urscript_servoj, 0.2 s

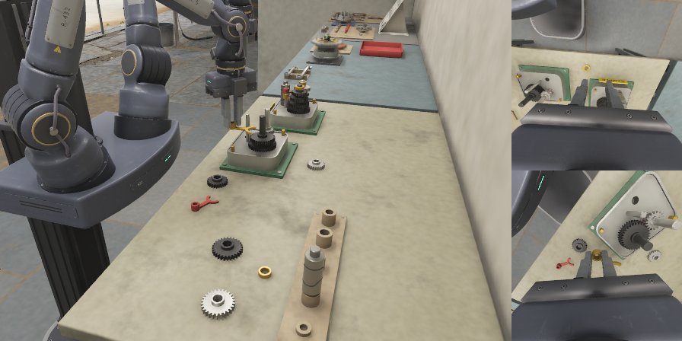R joints -57 38 -18 98 -4 59 85, 367 59 992, 0 0 -100, 66 75 0, 18. L joints -23 -14 -35 113 -29 76 -6, 286 376 1065, 0 0 -100, 1 100 0, 33. Torso joints 518. Base. Camera 679 -784 1358, -25 84 -49, 96 29 0
servoj([-0.9977, 0.6707, -0.3210, 1.7069, -0.0738, 1.0262, 1.4813]) # right
rq_move(214) # right
servoj([-0.3938, -0.2501, -0.6195, 1.9757, -0.5026, 1.3195, -0.1080]) # left
rq_move(178) # left
set_torso([0.518])
set_base([0.000, 0.000, 0.0000])

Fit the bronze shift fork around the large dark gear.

servoj([-1.0542, 0.7200, -0.3503, 1.6189, -0.0281, 1.0728, 1.6595]) # right
rq_move(254) # right
set_base([0.000, 0.000, -0.0001])
